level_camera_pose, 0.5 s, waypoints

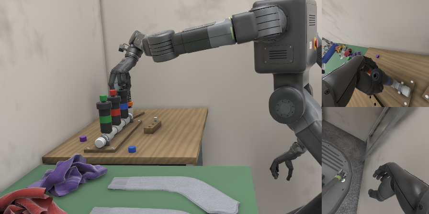R 534 703 1581, 0 100 0, -86 0 51, 40, tips 15 20 124, 21 74 126, 4 75 125, -12 75 122, -28 77 109. L -177 219 1441, 0 100 0, 72 0 69, 50, tips 16 -14 125, 24 -78 126, 7 -79 126, -10 -40 66, -21 -39 59. Base. Camera 1180, -1 20 98, 100 6 0
R633676645500600500414500551040t500500500i500500500m500500500r500500500l500500500 L456555610500600500572500569050t500500500i500500500m500500500r500500500l500500500 B500500500

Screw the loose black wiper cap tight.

L456555610500600500597500475032t501477495i499512498m499512496r500500497l500500497
